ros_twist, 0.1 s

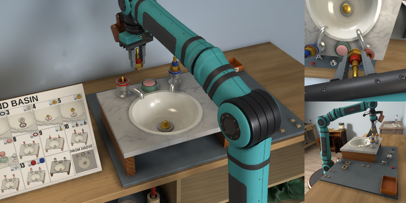R 641 185 273, 0 0 -100, -42 91 0, 30. Camera -496 402 924, 79 -18 -58, -25 -97 -3

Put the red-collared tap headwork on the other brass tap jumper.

twist: {linear: {x: 0.069, y: 0.148, z: -0.079}, angular: {x: 0.01, y: -0.03, z: 0.48}}
gripper: {position: 0.015}
